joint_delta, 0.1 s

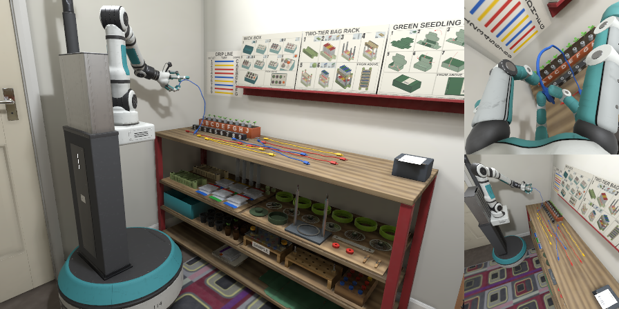R joints -43 -8 134 -94 52 -61, 544 191 1094, 92 -22 -32, -33 2 -94, 23, tips 0 -19 133, 111 -36 131, 11 16 133, -12 16 133, -113 -37 129. Torso joints 562. Base. Camera -622 -1312 1173, 71 65 -27, 68 -74 2

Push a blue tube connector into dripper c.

R438462503578571450496t500500499i503499497m474491479r526504489l500500500 B500500500
